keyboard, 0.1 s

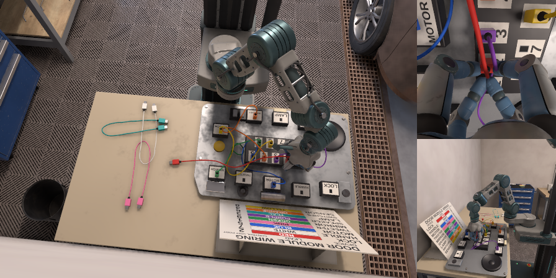R 325 1004 326, 1 100 4, 76 -3 65, 11, tips 0 -21 156, 22 0 156, 0 8 151, -9 0 151. Base. Camera 1074, 1 93 38, 100 -1 0

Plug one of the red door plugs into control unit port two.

> x11 thumb 0 -7 4 index 8 0 6 middle 0 9 5 ring -8 0 5
